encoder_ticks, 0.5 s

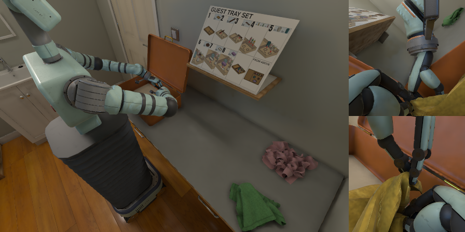R joints 53 26 -81 76 43 -31 83, 476 30 72, -13 42 -90, 95 30 0, 0, tips 12 45 100, 18 44 105, 4 33 99. L joints 40 40 -57 85 101 -31 -36, 488 60 139, 16 -34 -93, -39 84 -37, 0, tips 12 -45 101, 19 -49 107, 4 -33 99. Torso joints 386. Base. Camera -32 -741 836, 43 55 -72, 74 -67 -7
2656,2344,1127,2908,2536,1693,2989,0,12,45,100,18,44,105,4,33,99,2508,2502,1403,3011,3198,1694,1634,0,12,-45,101,19,-49,107,4,-33,99,386,0,0,2048

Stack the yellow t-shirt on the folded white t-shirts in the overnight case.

2655,2340,1124,2896,2540,1714,2978,0,13,32,104,18,46,105,4,47,105,2508,2502,1403,3011,3199,1693,1633,0,18,-72,81,15,-17,90,4,-31,98,386,0,0,2048
